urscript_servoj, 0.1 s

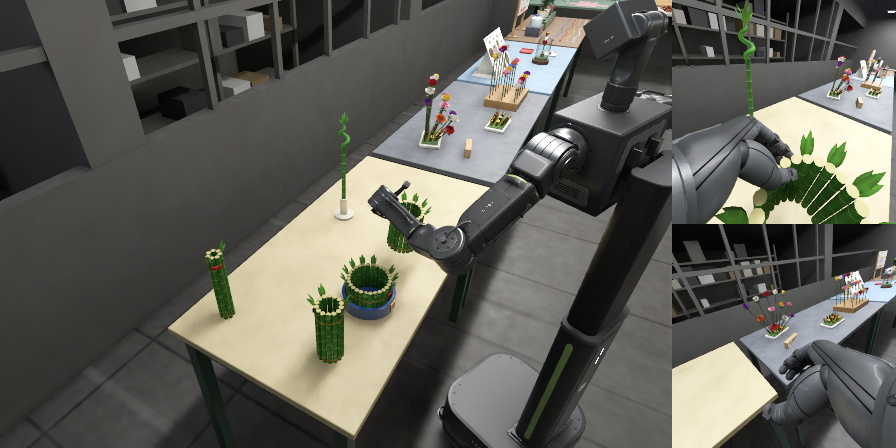R joints 81 123 -116 125 -29 4 163, 333 -424 298, 44 63 -64, 82 -58 -1, 42, tips 13 12 105, 17 66 105, 3 67 105, -11 66 102, -23 69 92. L joints 3 55 -11 98 97 -48 4, 479 271 228, -8 -70 -70, -99 12 0, 8, tips 11 -28 105, 18 -48 107, 3 -49 107, -12 -46 101, -24 -62 92. Torso joints 936. Base. Camera -363 1137 1022, 65 -47 -59, -60 -80 -1
servoj([1.4115, 2.1529, -2.0326, 2.1886, -0.5093, 0.0748, 2.8475]) # right
rq_move(123) # right
set_thumb([0.013, 0.012, 0.105]) # right
set_index([0.017, 0.066, 0.105]) # right
set_middle([0.003, 0.067, 0.105]) # right
set_ring([-0.011, 0.066, 0.102]) # right
set_little([-0.023, 0.069, 0.092]) # right
servoj([0.0581, 0.9593, -0.2005, 1.7091, 1.6900, -0.8302, 0.0761]) # left
rq_move(229) # left
set_thumb([0.011, -0.028, 0.105]) # left
set_index([0.018, -0.048, 0.107]) # left
set_middle([0.003, -0.049, 0.107]) # left
set_ring([-0.012, -0.046, 0.101]) # left
set_little([-0.024, -0.062, 0.092]) # left
set_torso([0.936])
set_base([0.000, 0.000, 0.0000])

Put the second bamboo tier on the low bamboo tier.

rq_move(122) # right
set_thumb([0.013, 0.012, 0.104]) # right
set_middle([0.004, 0.067, 0.106]) # right
set_ring([-0.011, 0.067, 0.102]) # right
servoj([-0.1838, 1.1236, -0.0233, 1.8915, 1.6035, -0.6344, 0.3982]) # left
rq_move(255) # left
set_thumb([0.013, -0.056, 0.092]) # left
set_index([0.017, -0.042, 0.105]) # left
set_middle([0.003, -0.041, 0.103]) # left
set_ring([-0.009, -0.035, 0.096]) # left
set_little([-0.023, -0.062, 0.092]) # left
